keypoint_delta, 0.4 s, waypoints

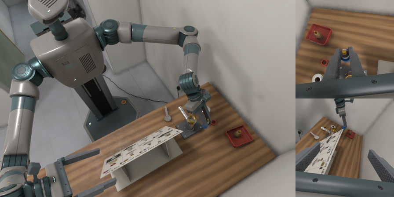R -201 633 116, 78 47 42, 58 -28 -76, 128. L 235 864 364, 41 82 -39, -69 0 -72, 20. Base. Camera 1078, -7 86 51, 100 8 0

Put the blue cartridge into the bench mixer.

R500500500500500500500500500 L444501551513501515485501486 B500500500
